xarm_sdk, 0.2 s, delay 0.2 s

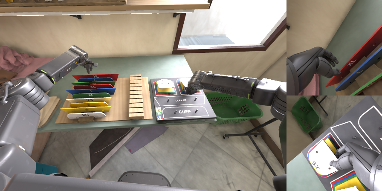R 657 -248 63, 89 13 -44, -37 -37 -85, 0, tips 13 36 104, 18 47 105, 2 44 105, -11 41 102, -23 42 92. L 697 409 105, -4 26 -97, -99 -13 0, 14, tips 13 -26 105, 20 -53 106, 5 -52 105, -9 -34 56, -18 -33 50. Base. Head 4 51. Camera 131 6 584, 62 5 -78, 8 -100 0
right.set_servo_cartesian([656.9, -247.7, 62.8, -117.3, -16.1, -73.7])
right.set_gripper_position(0)
right.move_thumb(12.7, 35.7, 103.6)
right.move_index(17.7, 47.3, 105.4)
right.move_middle(2.5, 44.0, 105.2)
right.move_ring(-10.6, 41.3, 101.9)
right.move_little(-23.3, 42.3, 91.8)
left.set_servo_cartesian([696.8, 408.9, 105.5, 179.8, 15.1, -82.8])
left.set_gripper_position(149)
left.move_thumb(12.6, -26.0, 104.6)
left.move_index(20.0, -53.0, 105.8)
left.move_middle(5.2, -52.5, 105.5)
left.move_ring(-8.8, -33.8, 56.0)
left.move_little(-18.1, -32.8, 49.8)
base.move(0.0, 0.0, 0.0)
head.move(4.4, 51.0)

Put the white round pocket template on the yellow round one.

right.set_servo_cartesian([657.8, -247.1, 56.6, -130.5, -13.8, -70.2])
right.move_thumb(11.0, 62.7, 88.1)
right.move_index(16.2, 25.1, 93.5)
right.move_middle(3.7, 35.8, 101.0)
right.move_ring(-9.7, 37.1, 99.7)
right.move_little(-23.2, 42.3, 91.8)
left.set_servo_cartesian([696.7, 409.0, 105.3, 179.8, 15.1, -82.8])
left.set_gripper_position(154)
left.move_thumb(13.0, -25.6, 104.6)
left.move_middle(5.1, -51.9, 105.4)
left.move_ring(-8.9, -33.8, 55.7)
left.move_little(-17.4, -32.9, 49.3)
base.move(0.0, -0.1, 0.0)
head.move(4.5, 51.0)
